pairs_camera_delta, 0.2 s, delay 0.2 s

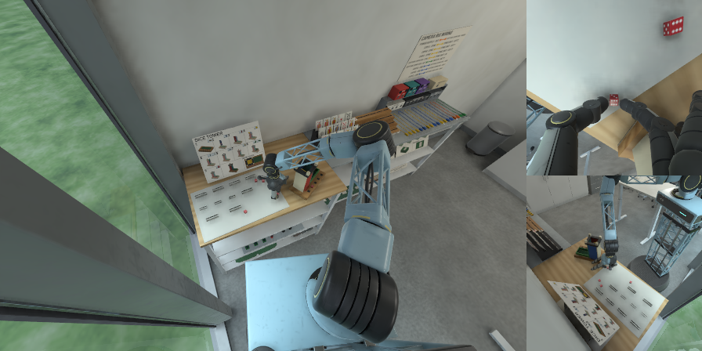R 88 104 1239, 16 58 80, 31 -79 52, 18, tips 0 -22 176, 30 125 157, 0 19 178, -30 121 160. Camera 1086, 0 -60 -80

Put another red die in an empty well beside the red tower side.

position x=+0 y=+1 z=+3 rotation rx=+0.1 ry=-0.1 rz=-0.1 grip=-8 thumb thumb_x=+0 thumb_y=+5 thumb_z=+1 index index_x=+0 index_y=+0 index_z=-1 middle middle_x=+0 middle_y=-4 middle_z=+1 ring ring_x=+0 ring_y=+4 ring_z=-4
